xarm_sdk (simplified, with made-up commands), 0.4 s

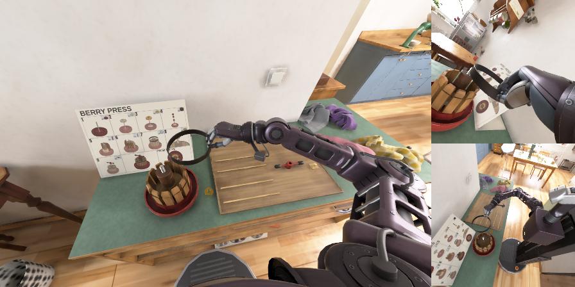R 445 -64 1031, 19 54 -82, 38 73 57, 0, tips 12 34 103, 20 43 105, 6 46 105, -8 36 47, -18 35 43. Base. Camera 129 -18 1384, 67 -13 -74, -19 -98 0
arm.set_servo_cartesian([445.2, -63.6, 1031.1, 144.9, -3.8, 155.0])
arm.set_gripper_position(0)
arm.move_thumb(12.3, 34.0, 103.3)
arm.move_index(20.4, 43.1, 105.5)
arm.move_middle(5.6, 45.8, 105.3)
arm.move_ring(-8.2, 35.9, 46.6)
arm.move_little(-18.5, 34.8, 42.7)
base.move(0.0, 0.0, 0.0)

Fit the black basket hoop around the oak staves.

arm.set_servo_cartesian([419.0, 28.1, 1012.0, 142.1, -5.8, 163.8])
arm.set_gripper_position(3)
arm.move_thumb(21.1, 61.1, 88.1)
arm.move_index(15.4, 27.8, 98.0)
arm.move_middle(4.0, 29.7, 95.3)
arm.move_ring(-8.2, 36.0, 46.4)
arm.move_little(-18.2, 34.8, 42.7)
base.move(0.0, -0.1, 0.0)
